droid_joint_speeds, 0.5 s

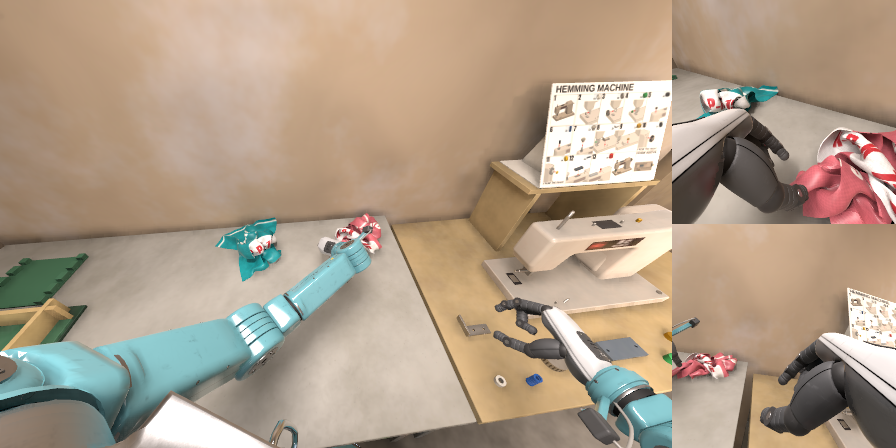R joints -12 46 -2 131 41 -31 35, 428 -212 183, 36 56 -74, 90 0 43, 21, tips 15 22 125, 15 72 125, 6 43 74. L joints 37 -1 -29 64 -34 -79 125, 618 196 39, 56 -6 -83, -11 -99 -1, 23, tips 15 -20 124, 15 -73 125, 6 -43 74. Torso joints 350. Base. Head 19 42. Camera 133 28 615, 71 25 -66, 33 -94 0

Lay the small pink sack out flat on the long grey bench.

[0.00, 0.00, 0.00, 0.00, 0.00, 0.00, 0.00, 0.78, 0.000, 0.000, 0.000, 0.000, 0.000, 0.000, 0.000, 0.000, 0.000, 0.01, -0.04, -0.01, -0.28, -0.06, 0.19, 0.16, 0.76, 0.000, 0.000, 0.000, 0.000, 0.000, 0.000, 0.000, 0.000, 0.000, 0.000, 0.000, 0.000, 0.000, 0.00, 0.00]
